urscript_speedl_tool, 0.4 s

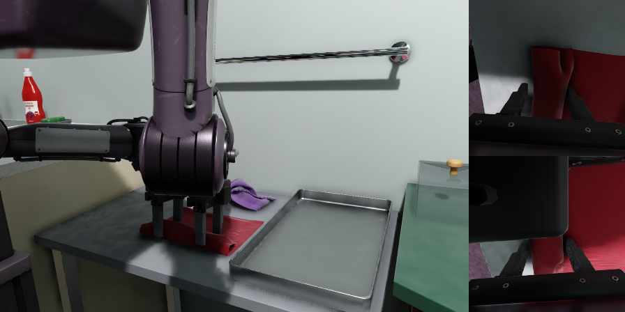R -72 361 713, -7 99 -13, 46 15 88, 60. L -173 361 761, -7 99 -13, 47 15 87, 60. Base. Camera 1104, -1 25 97, 100 4 0

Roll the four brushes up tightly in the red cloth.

speedl(in_tool([0.000, 0.027, -0.023, -0.14, 0.01, 0.00]), a=5) # right
rq_move(107) # right
speedl(in_tool([0.002, 0.028, -0.023, -0.13, 0.00, 0.00]), a=5) # left
rq_move(108) # left
set_base([0.000, 0.000, 0.000])
